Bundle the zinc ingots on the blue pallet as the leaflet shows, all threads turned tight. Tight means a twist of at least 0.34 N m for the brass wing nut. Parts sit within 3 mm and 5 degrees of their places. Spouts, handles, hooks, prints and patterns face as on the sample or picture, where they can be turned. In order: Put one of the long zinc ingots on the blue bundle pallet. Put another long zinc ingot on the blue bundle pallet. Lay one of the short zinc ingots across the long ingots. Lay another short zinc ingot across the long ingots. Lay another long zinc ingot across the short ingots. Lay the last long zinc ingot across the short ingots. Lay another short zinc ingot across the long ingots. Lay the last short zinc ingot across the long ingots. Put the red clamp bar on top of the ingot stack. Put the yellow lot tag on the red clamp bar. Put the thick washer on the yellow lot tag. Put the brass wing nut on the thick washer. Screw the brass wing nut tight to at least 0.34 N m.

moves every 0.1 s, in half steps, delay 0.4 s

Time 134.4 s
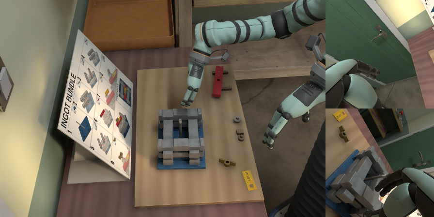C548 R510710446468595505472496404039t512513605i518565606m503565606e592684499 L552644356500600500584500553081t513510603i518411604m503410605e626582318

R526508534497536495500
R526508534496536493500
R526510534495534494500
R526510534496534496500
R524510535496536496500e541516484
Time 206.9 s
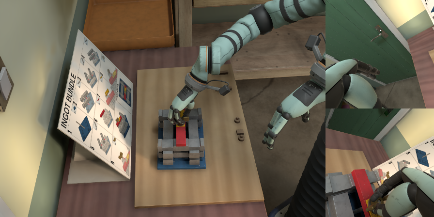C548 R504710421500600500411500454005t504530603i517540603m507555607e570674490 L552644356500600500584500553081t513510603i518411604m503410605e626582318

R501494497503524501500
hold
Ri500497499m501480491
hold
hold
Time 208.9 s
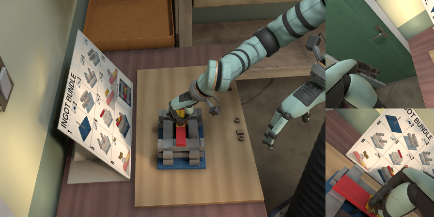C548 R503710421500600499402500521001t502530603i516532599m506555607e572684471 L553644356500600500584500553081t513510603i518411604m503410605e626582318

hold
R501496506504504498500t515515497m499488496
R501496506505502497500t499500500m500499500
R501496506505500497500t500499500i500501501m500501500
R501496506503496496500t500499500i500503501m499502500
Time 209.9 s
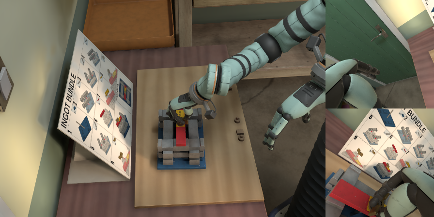C548 R502710420500600499403500526003t496528602i516531599m506556607e572685471 L552644355500600500584500553081t513510603i518411604m503410605e626582318

R501500511500462500500t509493501i502531506m498508498
R498502510500460500500i502528503m499498500
R500496504500462500500t502500501i501508501m500494501
R504480500500478500500i500498500m500494501
R507464496t501500500i499493500
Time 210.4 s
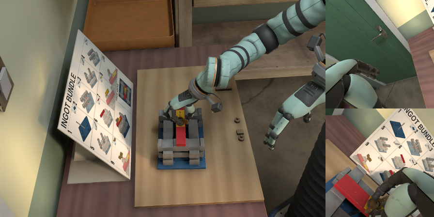C548 R502710421500600500400500498034t509515604i517553604m504570605e571680481 L553644355500600500585500553081t513510603i518411604m503410605e626582318

R513446498
R520434499
R533428499
R542432499
R538446499
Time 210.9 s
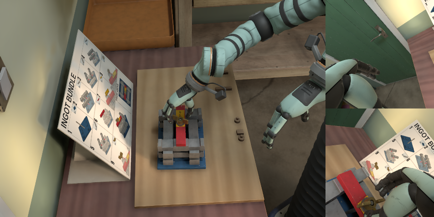C548 R503703422500600500403500477037t512515604i518564605m503564606e569676487 L552644355500600500584500553081t513510603i518411604m503410605e626582318

R530462498
R517478498
R506492499
hold
hold
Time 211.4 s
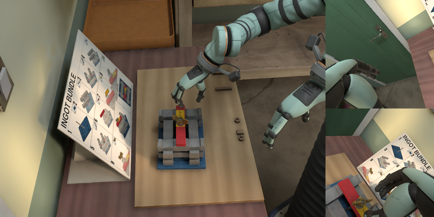C548 R512688422500600500403500477037t512515604i518564605m503564606e567673488 L552644356500600500584500553081t513510603i518411604m503410605e626582318

hold
hold
hold
hold
hold
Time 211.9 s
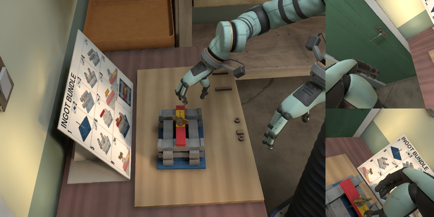C548 R512688422500600500403500477037t512515604i518564605m503564606e567672488 L552644356500600500584500554081t513510603i518411604m503410605e626582318

hold
hold
hold
hold
hold
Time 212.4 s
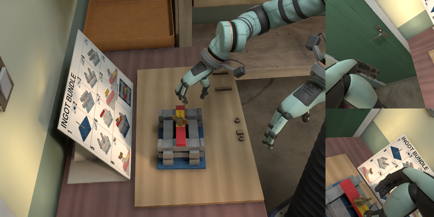C548 R512688422500600500403500477037t512515604i518564605m503564606e567672488 L552644356500600500584500553081t513510603i518411604m503410605e626582318

done
